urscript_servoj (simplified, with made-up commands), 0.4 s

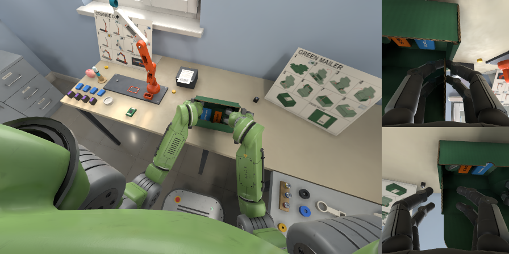R joints -20 -19 28 119 136 100 71, 520 -100 156, 74 2 -68, -6 100 -3, 46, tips 18 -31 146, 18 31 147, -18 31 146, -18 -31 147. L joints -17 -13 25 107 140 88 83, 569 106 107, 73 1 -68, -5 100 -3, 0, tips 19 5 146, 18 -8 146, -18 -8 146, -18 6 146. Torso joints 637. Base. Camera 96 16 726, 48 12 -87, 24 -97 0
right: servoj([-0.3492, -0.3251, 0.4941, 2.0755, 2.3698, 1.7395, 1.2469])
right: rq_move(163)
right: set_thumb([0.018, -0.031, 0.146])
right: set_index([0.018, 0.031, 0.147])
right: set_middle([-0.018, 0.031, 0.146])
right: set_ring([-0.018, -0.031, 0.147])
left: servoj([-0.3025, -0.2229, 0.4403, 1.8597, 2.4479, 1.5353, 1.4504])
left: rq_move(255)
left: set_thumb([0.019, 0.005, 0.146])
left: set_index([0.018, -0.008, 0.146])
left: set_middle([-0.018, -0.008, 0.146])
left: set_ring([-0.018, 0.006, 0.146])
set_torso([0.637])
set_base([0.000, 0.000, 0.0000])

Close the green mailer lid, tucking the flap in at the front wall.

right: servoj([-0.4155, -0.3959, 0.6008, 2.1180, 2.2595, 1.8615, 0.9134])
right: rq_move(162)
left: servoj([-0.3036, -0.2229, 0.4380, 1.8590, 2.4482, 1.5295, 1.4527])
left: set_thumb([0.018, -0.006, 0.141])
left: set_index([0.018, 0.008, 0.139])
left: set_middle([-0.018, 0.005, 0.140])
left: set_ring([-0.018, -0.011, 0.138])
